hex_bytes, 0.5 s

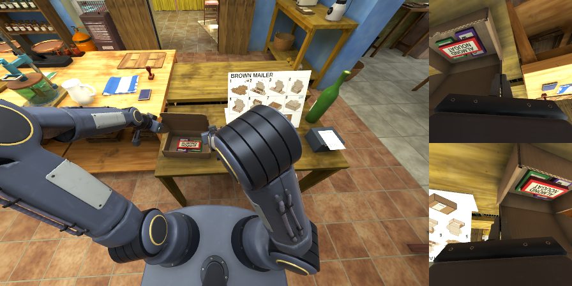R -14 561 465, -14 67 73, -95 11 -28, 2. L -274 538 482, 12 83 55, -93 -11 36, 2. Base. Head 2 54. Camera 704, 0 81 58, 100 0 0

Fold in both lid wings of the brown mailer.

7E88C7815A217E8BA0FF97F27648076D68013F1FF3800800800800800
